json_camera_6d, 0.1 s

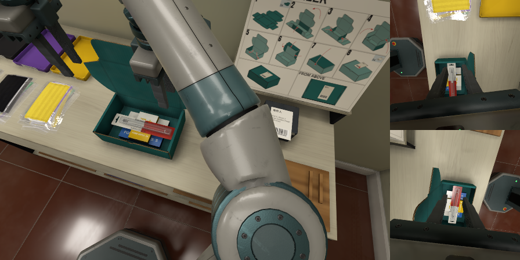R -73 -89 476, -1 44 90, -27 86 -43, 42. L -332 -174 491, -1 45 89, 16 -88 45, 39. Base. Camera 629, 0 -44 -90
{"right": {"position": [-0.073, -0.089, 0.476], "rotation": [0.963, 0.244, -0.113, -0.269, 0.862, -0.430], "gripper": 0.042}, "left": {"position": [-0.332, -0.174, 0.491], "rotation": [-0.987, -0.146, 0.067, 0.161, -0.879, 0.449], "gripper": 0.039}, "base": [0.000, 0.000, 0.000]}

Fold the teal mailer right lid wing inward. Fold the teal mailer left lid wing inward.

{"right": {"position": [-0.037, -0.109, 0.456], "rotation": [0.963, 0.242, -0.117, -0.268, 0.860, -0.434], "gripper": 0.042}, "left": {"position": [-0.323, -0.211, 0.506], "rotation": [-0.966, -0.234, 0.105, 0.257, -0.864, 0.433], "gripper": 0.039}, "base": [0.000, 0.000, 0.000]}
